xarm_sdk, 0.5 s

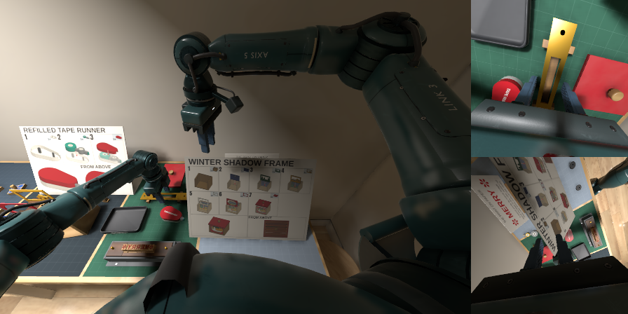R 452 -51 341, 0 0 -100, -83 56 0, 26. L 565 158 28, 0 0 -100, 95 -30 0, 50. Base. Head -17 43. Camera 109 -24 608, 70 -21 -68, -29 -96 0
right.set_servo_cartesian([452.0, -51.0, 341.4, 179.9, 0.2, -124.1])
right.set_gripper_position(201)
left.set_servo_cartesian([564.5, 157.6, 27.5, 180.0, -0.1, 72.7])
left.set_gripper_position(383)
base.move(0.0, 0.0, 0.0)
head.move(-16.9, 43.0)

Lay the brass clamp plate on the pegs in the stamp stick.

left.set_servo_cartesian([564.4, 157.8, 27.7, 180.0, -0.1, 72.7])
left.set_gripper_position(191)
